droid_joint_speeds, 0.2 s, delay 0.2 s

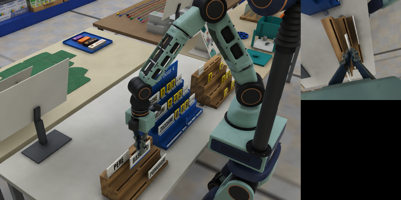R joints -27 26 26 117 -17 40 -26, 311 321 161, 0 1 -100, -100 1 0, 4. Torso joints 400. Base. Camera -241 1077 1049, 46 -68 -57, -83 -56 1

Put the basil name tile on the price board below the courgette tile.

[0.53, -0.26, -0.02, 0.52, 0.10, -0.29, -0.55, 1.00, 0.000, 0.000, 0.000, 0.00]
